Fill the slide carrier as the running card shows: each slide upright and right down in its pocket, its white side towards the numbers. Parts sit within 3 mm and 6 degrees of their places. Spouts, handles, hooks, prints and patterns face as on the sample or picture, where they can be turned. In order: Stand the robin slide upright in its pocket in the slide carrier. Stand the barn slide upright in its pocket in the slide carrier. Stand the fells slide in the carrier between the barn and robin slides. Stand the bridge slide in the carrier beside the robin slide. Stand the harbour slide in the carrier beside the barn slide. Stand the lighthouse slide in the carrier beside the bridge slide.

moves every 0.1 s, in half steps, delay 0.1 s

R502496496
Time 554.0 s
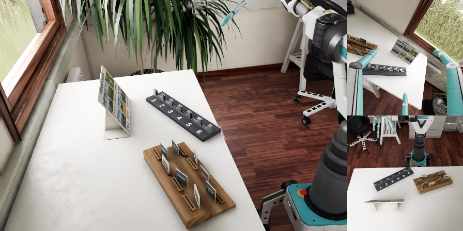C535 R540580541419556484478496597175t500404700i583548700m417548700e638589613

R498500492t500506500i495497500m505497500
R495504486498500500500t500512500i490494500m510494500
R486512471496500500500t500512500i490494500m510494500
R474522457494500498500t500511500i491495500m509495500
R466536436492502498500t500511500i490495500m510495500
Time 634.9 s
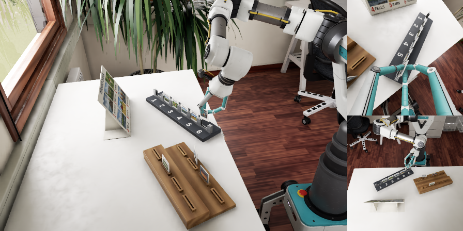C535 R525660491469587538579501562000t500492700i505502699m495502699e553574548

hold
R502496496
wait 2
R504498498
R508502498498496502500
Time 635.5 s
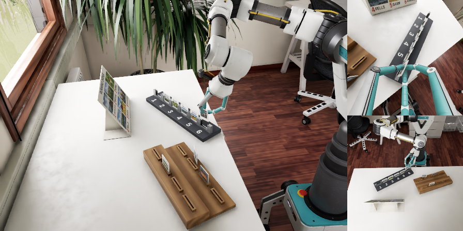C535 R525659491469587538579501562000t500492700i505502699m495502699e553574548

R510506499
R508510498498496502500
R504512498
R500512500
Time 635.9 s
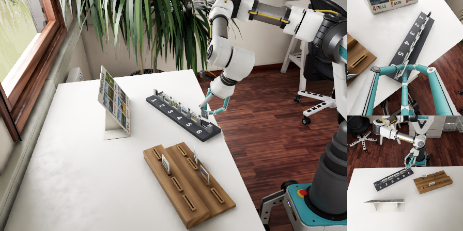C535 R526661491467587537577502563000t500492700i505502699m495502699e553575549

R500512502
R502510500502500502500
R504512496504500504500
R506512492510500507500
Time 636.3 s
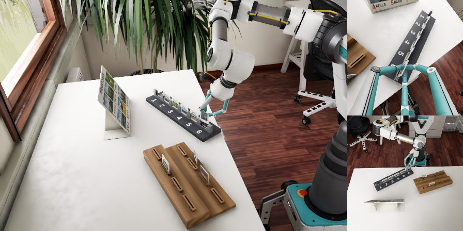C535 R526663491467587537577503563000t500492700i505502699m495502699e553576549

R507512490513500511500
R509514488515500511500
R502496498496500498500
hold
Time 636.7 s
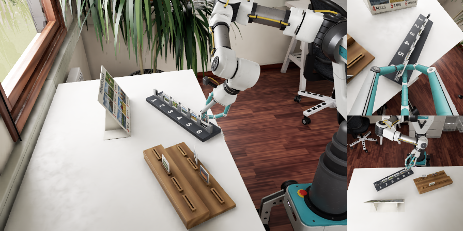C535 R527665490463582543577502564000t500491700i505502699m495502699e550576543

hold
R502494502
hold
hold
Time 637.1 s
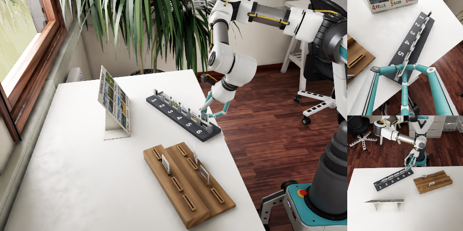C535 R526664491465585539577503563000t500491700i505502699m495502699e552576547

R502488498
R502478498
R500472500498500498500
R500474500496500496500
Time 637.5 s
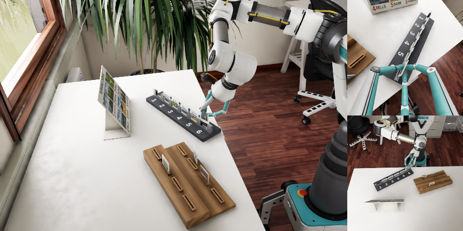C535 R526662491465585539577503563000t500491700i505502699m495502699e552576547

R498478500496500496500t501515494i490489494
R500480500496500496500
R500484498
hold
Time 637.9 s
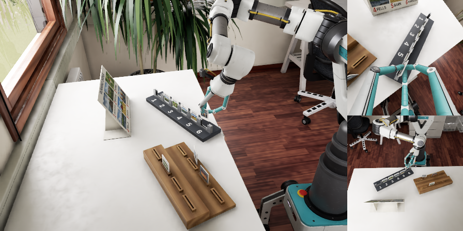C535 R526659491467587537577502563000t500491700i505502699m495502699e553574550

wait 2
Rt501515495m507489495
R504502498500498500500
R504508498500498502500i486493494m515493494
R506512498
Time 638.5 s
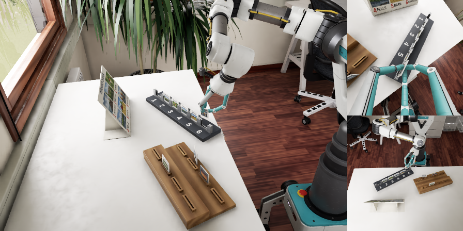C535 R526658491468587536577502563000t500491700i505502699m495502699e553574550

R504514498
R504514498i486490493m514490493
R502512498
R502512500
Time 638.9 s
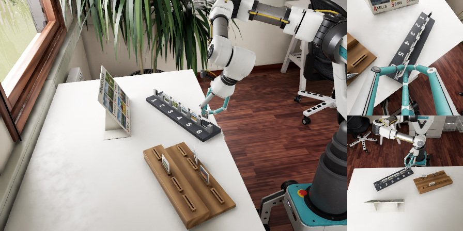C535 R526661491467587536577503564000t500493699i504504699m495504699e553575550

R500510502
R500512500502500502500
R500498500500500500500
hold
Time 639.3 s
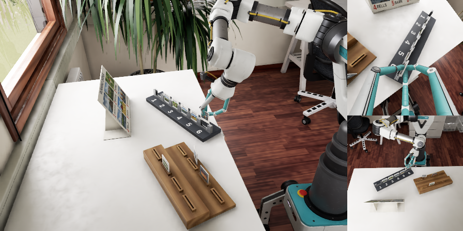C535 R526662491466587536577503564000t500493699i504503699m495503699e553576550

hold
R500498502
hold
hold
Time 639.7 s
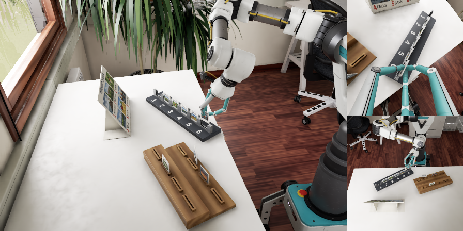C535 R526662491467587536577503564000t500493699i504503699m495503699e553576550

R500490502
R500482502i487489493m513489493
R500480502
R502482500
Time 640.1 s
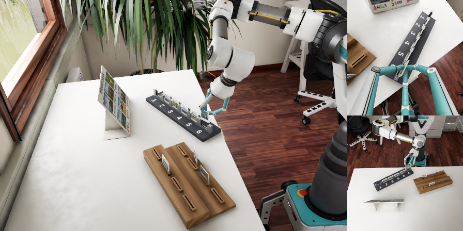C535 R526661491467587536577503564000t500493699i504503699m495503699e553576551

R502488498
R504490500502500502500
R512494507
R521496513
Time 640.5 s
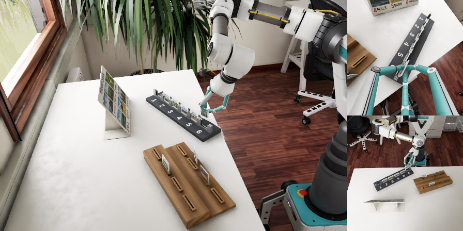C535 R526659492467587536577503564000t500492699i504503699m495503699e553575551

R529498520
R531496522
R523496515
R514496509
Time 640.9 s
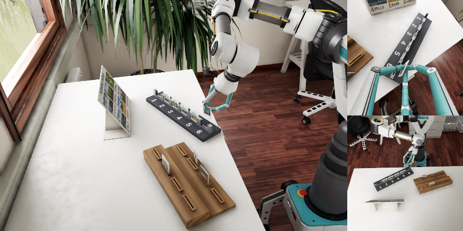C535 R529659495466587536577503564000t500492699i504503699m495503699e555574554

R506498502
hold
hold
R498498494
R493500488498500500500
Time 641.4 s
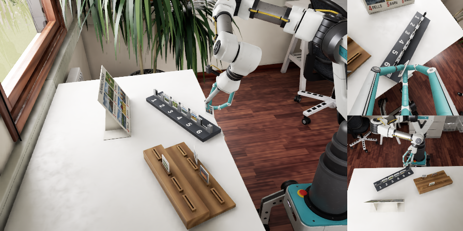C535 R531659496466587536577503564000t500492699i504503699m495503699e555574555

R483500479496500498500
R475502473494500498500
R477502473
R481500477496500500500
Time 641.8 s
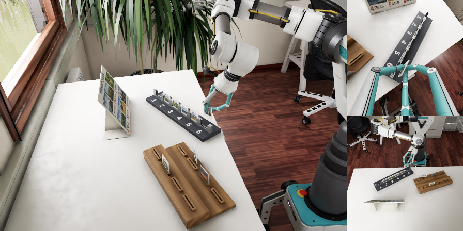C535 R529659493467588535577503564000t500492699i504503699m495503699e554575554

hold
hold
R500498498t500514495i486491494m514491494
hold
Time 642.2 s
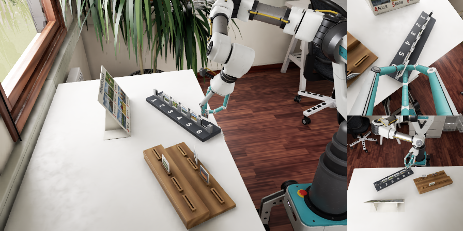C535 R526659491467588534577504564000t500492699i504503699m495503699e554575552

hold
hold
R502502498
R502506498500500498500
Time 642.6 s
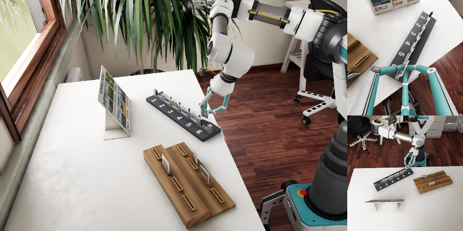C535 R526659491467588533577504564000t500493699i504504699m495504699e554576552

R502510498
R502510498
R502510500
R500510500
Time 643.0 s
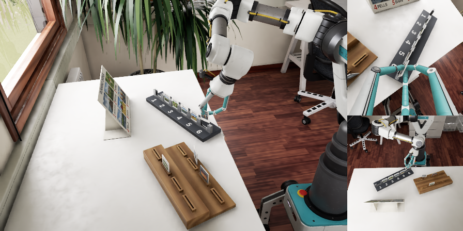C535 R526661491468589533577504564000t500493699i504504699m495504699e553576552

R500512500502500502500
R502512498504500504500
R506514494508500506500
R508514492512500509500
